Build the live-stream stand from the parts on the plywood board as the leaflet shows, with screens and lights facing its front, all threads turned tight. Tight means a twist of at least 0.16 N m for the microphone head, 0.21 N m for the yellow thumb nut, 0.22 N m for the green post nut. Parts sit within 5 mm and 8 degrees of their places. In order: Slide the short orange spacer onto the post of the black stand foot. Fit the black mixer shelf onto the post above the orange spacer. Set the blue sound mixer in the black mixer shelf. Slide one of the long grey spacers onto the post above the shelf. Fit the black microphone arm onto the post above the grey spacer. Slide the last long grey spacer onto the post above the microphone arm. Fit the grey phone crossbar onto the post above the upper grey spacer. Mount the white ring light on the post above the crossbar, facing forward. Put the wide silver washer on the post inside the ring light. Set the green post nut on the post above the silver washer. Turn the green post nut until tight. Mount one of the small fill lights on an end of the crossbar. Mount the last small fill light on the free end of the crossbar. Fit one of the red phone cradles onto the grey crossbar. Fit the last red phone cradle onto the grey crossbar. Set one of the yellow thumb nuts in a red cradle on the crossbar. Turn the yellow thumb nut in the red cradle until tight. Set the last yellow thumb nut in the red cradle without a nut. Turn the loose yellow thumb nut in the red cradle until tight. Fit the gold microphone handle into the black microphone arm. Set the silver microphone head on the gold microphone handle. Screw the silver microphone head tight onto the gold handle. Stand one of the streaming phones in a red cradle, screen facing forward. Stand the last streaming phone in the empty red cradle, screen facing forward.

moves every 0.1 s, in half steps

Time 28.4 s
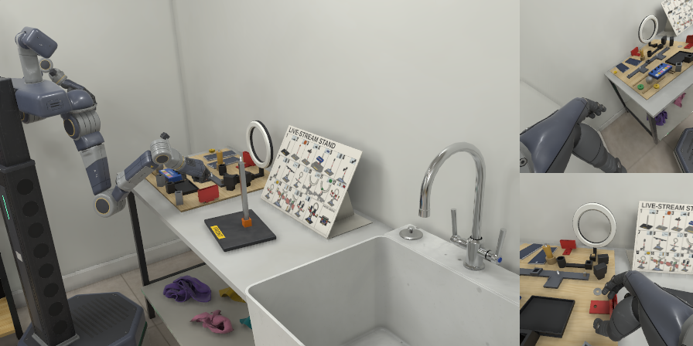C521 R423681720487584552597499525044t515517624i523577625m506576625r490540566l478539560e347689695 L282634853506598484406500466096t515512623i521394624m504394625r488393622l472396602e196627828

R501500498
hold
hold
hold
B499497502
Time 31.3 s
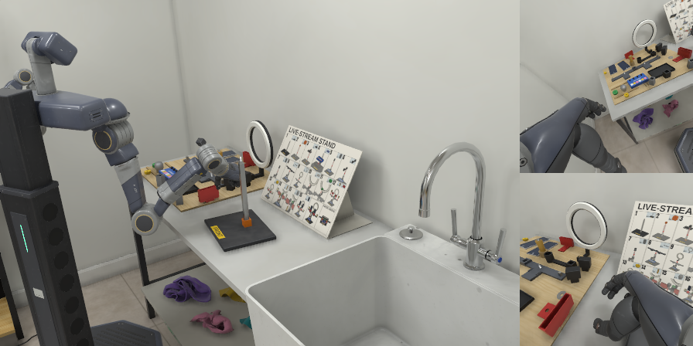C521 R452682702470585544582499557044t515517624i523577625m506576625r490540566l478539560e389689654 L286634789510598486418500442096t515512623i521394624m504394625r487393622l472396602e209627742

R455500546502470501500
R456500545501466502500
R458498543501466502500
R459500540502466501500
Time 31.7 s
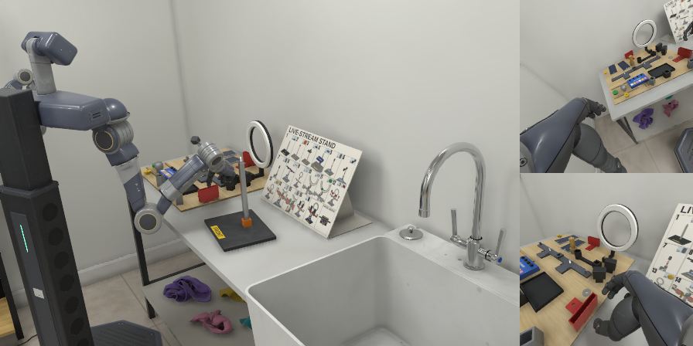C521 R442682712459584536566500575044t515517624i523577625m506576625r490540566l478539560e391689655 L286634789510598486418500442096t515512623i521394624m504394625r488393622l472396602e209627742

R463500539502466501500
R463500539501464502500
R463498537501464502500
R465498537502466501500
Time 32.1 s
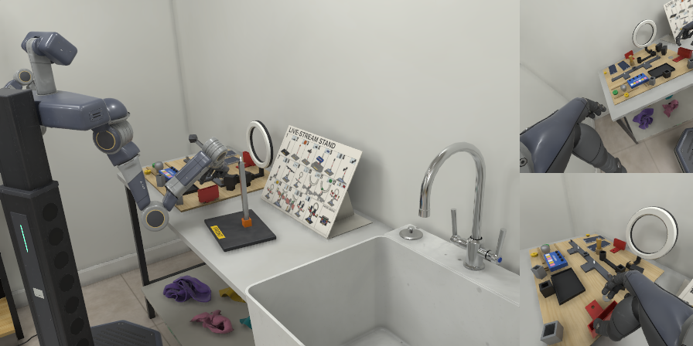C521 R433682721450583524543500590044t515517624i523577625m506576625r490540566l478539560e396687656 L286634789510598486418500442096t515512623i521394624m504394625r488393622l472396602e209627742

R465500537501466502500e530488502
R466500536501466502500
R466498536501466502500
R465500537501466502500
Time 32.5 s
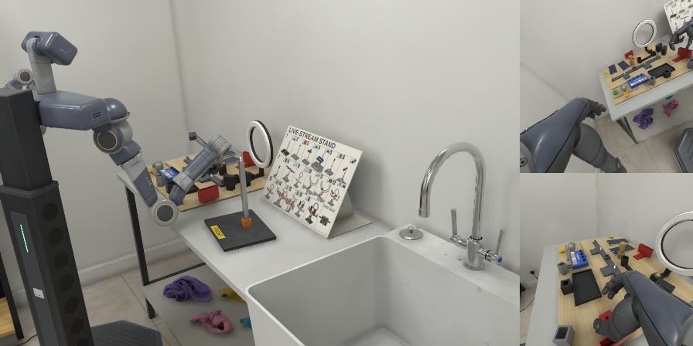C521 R425682729444582510518500598044t515517624i523577625m506576625r490540566l478539560e403684658 L286634789510598486418500442096t515512623i521394624m504394625r488393622l472396602e209627742

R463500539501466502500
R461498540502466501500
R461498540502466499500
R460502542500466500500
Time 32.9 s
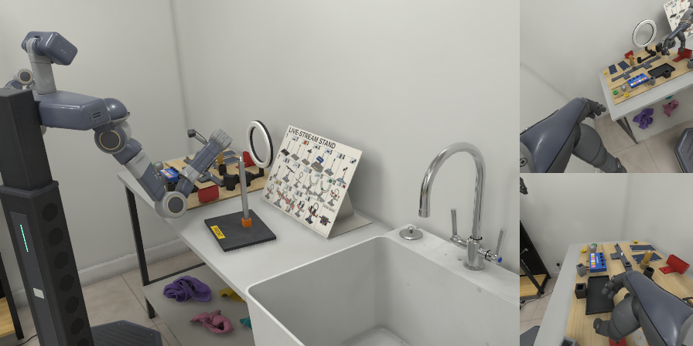C521 R417682737443582495491500600044t515517624i523577625m506576625r490540566l478539560e410681664 L286634789510598486418500442096t515512623i521394624m504394625r488393622l472396602e209627742

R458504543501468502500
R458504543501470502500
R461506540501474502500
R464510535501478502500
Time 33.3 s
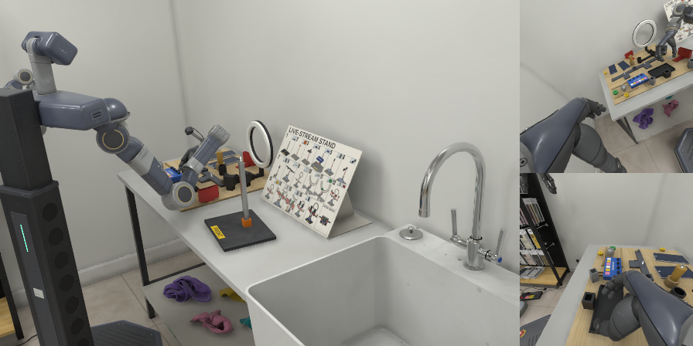C521 R408683747445581481468500595044t515517624i523577625m506576625r490540566l478539560e415677672 L286634789510598486418500442096t515512623i521394624m504394625r487393622l472396602e209627742

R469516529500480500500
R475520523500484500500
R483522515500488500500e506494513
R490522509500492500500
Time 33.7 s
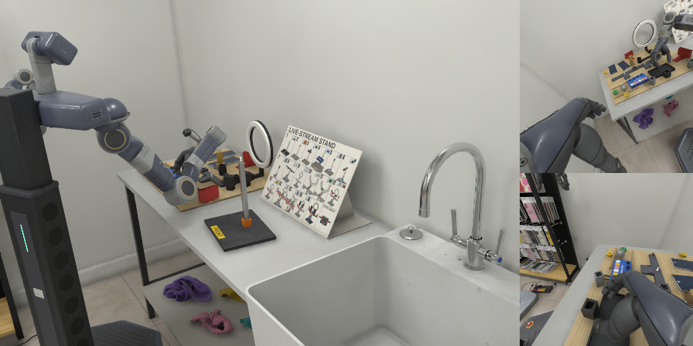C521 R402687752447581474456500590044t515517624i523577625m506576625r490540566l478539560e416675677 L286634789510598486418500442096t515512623i521394624m504394625r487393622l472396602e209627742

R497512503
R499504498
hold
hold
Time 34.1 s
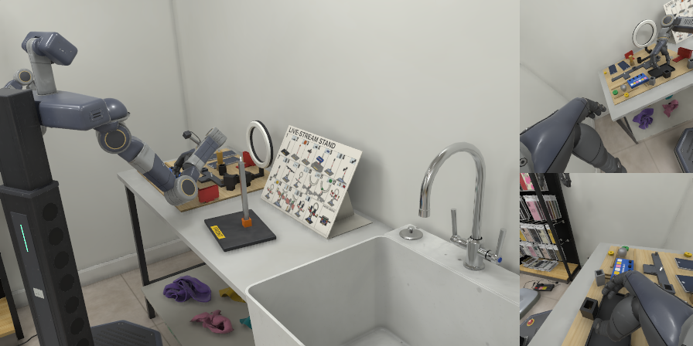C521 R402689753448581473454500589044t515517624i523577625m506576625r490540566l478539560e416675678 L286634789510598486418500442096t515512623i521394624m504394625r487393622l472396602e209627742

R490500494
R480502489
R475506486
R475508486
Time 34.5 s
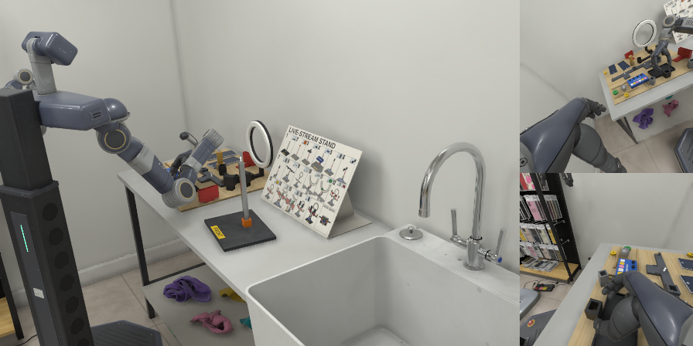C521 R398690751448581473455500589044t515517624i523577625m506576625r490540566l478539560e413678676 L286634789510598486418500442096t515512623i521394624m504394625r487393622l472396602e209627742

R475510486
R480510489502500499500
R487514491
R492520494
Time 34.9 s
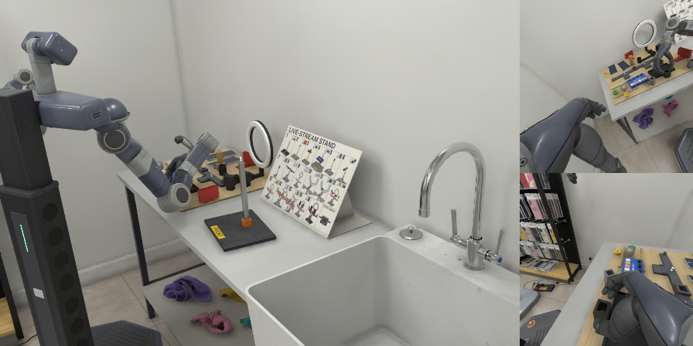C521 R394693749448581474455500589044t515517624i523577625m506576625r490540566l478539560e410681674 L286634789510598486418500442096t515512623i521394624m504394625r488393622l472396602e209627742

R497520497
R499518498
hold
R501504498
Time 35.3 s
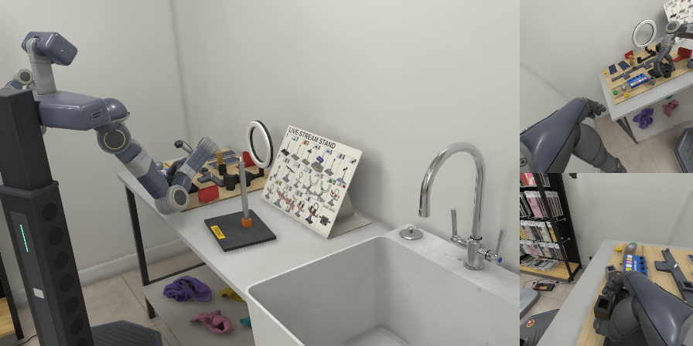C521 R394696749448581474455500589044t515517624i523577625m506576625r490540566l478539560e408682673 L286634789510598486418500442096t515512623i521394624m504394625r487393622l472396602e209627742

R501500498t500505500i500496500m500496500
Ri500495500m500495500
Rt500505500m500495500
Rt500504500i500496500m500495500
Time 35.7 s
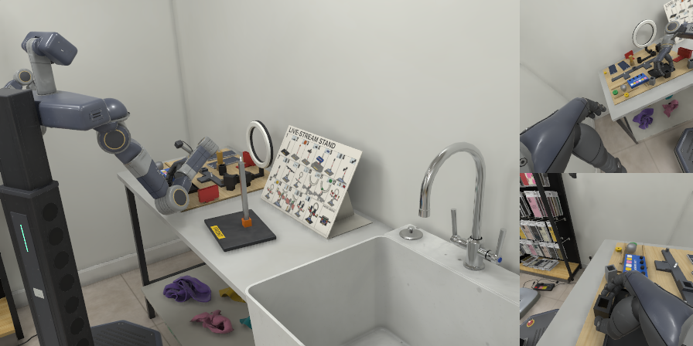C521 R394697749448581474455500589035t515522624i523572625m506572625r490540566l478539560e408682673 L286634789510598486418500442096t515512623i521394624m504394625r487393622l472396602e209627742

Rt500504500i500496500m500495500
Rt500504500i500496500m500495500
Rt500504500i500496500m500495500
Rt499500500i500496500m501500500
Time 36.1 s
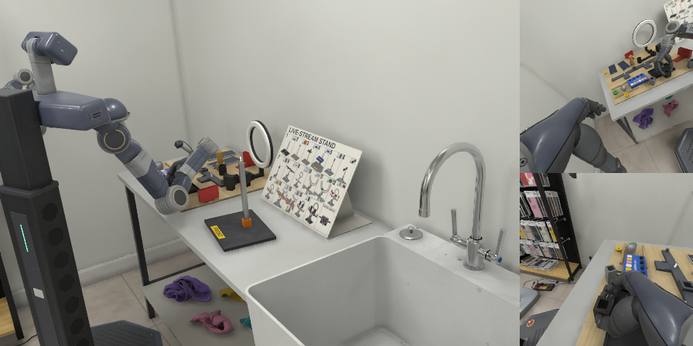C521 R394697749448581474455500589028t515525625i523568625m506567626r490540566l478539560e408682673 L286634789510598486418500442096t515512623i521394624m504394625r488393622l472396602e209627742

Ri500495500
Rt500506499i500499500m500497499
Rt501513497i500497499m500494498r500500497l501501498
Rt502518495i499495498m499492497
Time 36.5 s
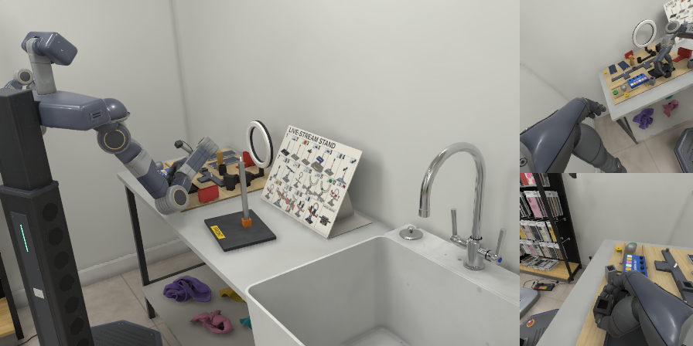C521 R394697749448581474455500589026t515526624i524567626m507567625r490540565l479539559e408682673 L286634789510598486418500442096t515512623i521394624m504394625r488393622l472396602e209627742

Rt501516496r500500497l501501497
Ri499493498m499491497r500500497l501500497
Rr500500497
Rr500500497l500500498
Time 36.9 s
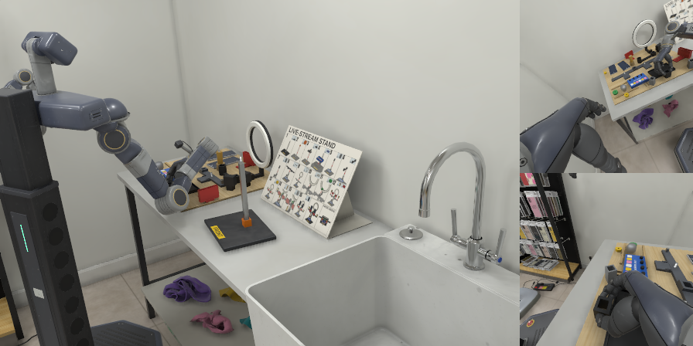C521 R394697749448581474455500589025t515526624i523567625m506567625r490540561l479540555e408682673 L286634789510598486418500442096t515512623i521394624m504394625r488393622l472396602e209627742

Rr500500497l500500498
R499498498
R499486498r500501497l500501498
R501474498
R505460495500506500500
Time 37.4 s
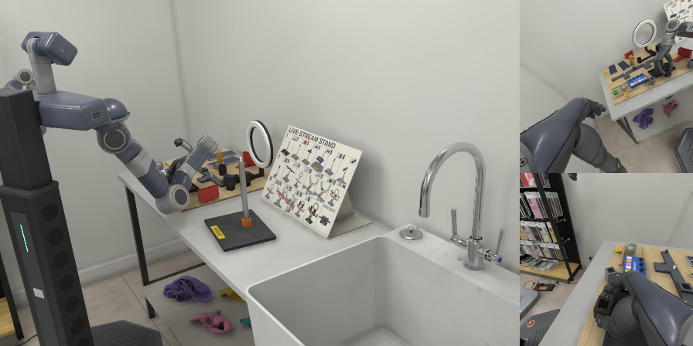C521 R394694749448581474455500589025t515526624i523567625m506567625r490541558l479541553e409681673 L286634789510598486418500442096t515512623i521394624m504394625r488393622l472396602e209627742

R512446492500512500500m500492497r500501499l500501498
R523434487500518500500
R534426480501524502500e522488488
R541424476501530502500r499501499e522486482
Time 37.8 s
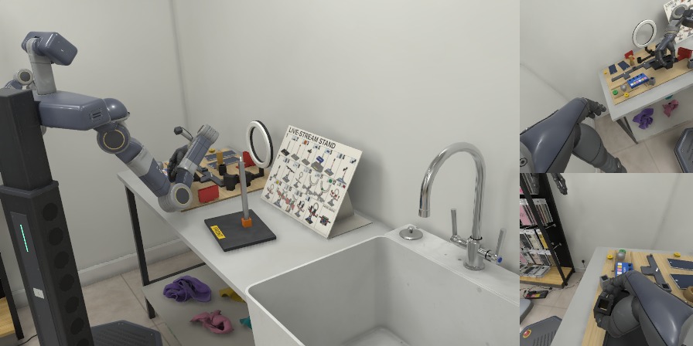C521 R398680747444581481467500594025t515526624i523567625m506567625r490541557l478542551e412679672 L286634789510598486418500442096t515512623i521394624m504394625r487393622l472396602e209627742

R547424475500534500500e522486482
R547428475500534500500e528482474
R545434475500534500500e531478471
R543438476500536500500e525480477
